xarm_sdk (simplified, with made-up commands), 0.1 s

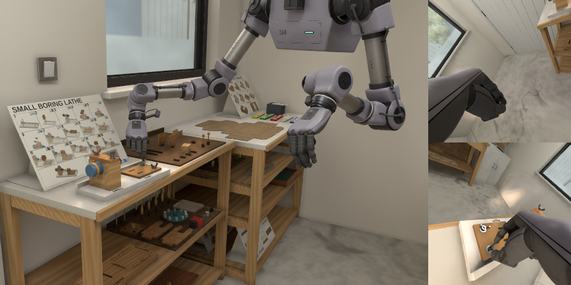R 487 -350 65, 1 1 -100, 38 92 1, 5, tips 15 32 125, 22 61 126, 5 43 74, -11 40 66, -27 38 59. L 345 321 213, -3 16 -99, -100 5 4, 0, tips 14 -41 123, 21 -51 125, 5 -50 125, -11 -51 122, -29 -52 109. Base. Camera 1063 962 493, -55 -80 -25, -83 56 4
right.set_servo_cartesian([486.7, -349.7, 64.6, 179.3, 0.4, 157.5])
right.set_gripper_position(47)
right.move_thumb(15.4, 31.8, 124.8)
right.move_index(21.7, 61.0, 125.6)
right.move_middle(5.0, 43.3, 74.5)
right.move_ring(-11.3, 40.2, 66.1)
right.move_little(-27.1, 37.8, 59.4)
left.set_servo_cartesian([345.0, 321.2, 212.7, 177.7, 9.3, -93.4])
left.set_gripper_position(0)
left.move_thumb(14.3, -41.0, 123.4)
left.move_index(20.7, -51.0, 125.0)
left.move_middle(5.0, -50.2, 125.4)
left.move_ring(-11.1, -50.8, 121.8)
left.move_little(-29.1, -52.0, 109.4)
base.move(0.0, 0.0, 0.0)

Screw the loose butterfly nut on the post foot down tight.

right.set_servo_cartesian([486.8, -347.4, 66.3, 178.5, -0.4, 184.6])
right.set_gripper_position(44)
right.move_thumb(15.5, 31.8, 124.8)
right.move_index(22.0, 61.4, 125.5)
right.move_middle(5.0, 43.3, 74.6)
right.move_ring(-11.4, 40.3, 66.2)
right.move_little(-27.1, 37.8, 59.9)
left.set_servo_cartesian([345.1, 321.5, 212.8, 177.7, 9.2, -93.4])
left.set_gripper_position(3)
left.move_thumb(15.1, -43.2, 122.8)
left.move_index(20.7, -48.4, 124.3)
left.move_middle(5.0, -49.4, 125.0)
left.move_ring(-11.4, -50.7, 121.8)
base.move(-0.1, 0.0, 0.0)
